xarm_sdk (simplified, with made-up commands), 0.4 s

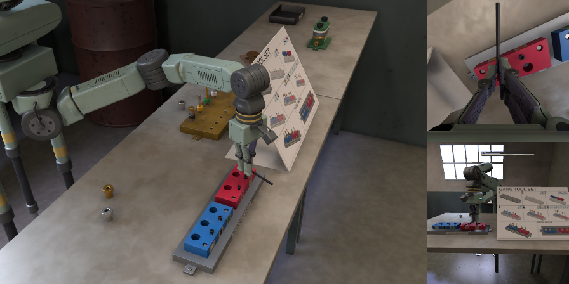R 834 71 90, 1 0 -100, -42 -91 0, 4. Base. Camera 1118 -764 767, -34 75 -56, 91 41 -1
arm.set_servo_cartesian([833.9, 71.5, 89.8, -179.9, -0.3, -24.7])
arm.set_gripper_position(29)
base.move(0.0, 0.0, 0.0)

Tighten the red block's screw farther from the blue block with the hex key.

arm.set_servo_cartesian([831.8, 69.7, 86.7, -179.9, -0.2, -76.8])
arm.set_gripper_position(0)
base.move(-0.1, 0.0, 0.0)
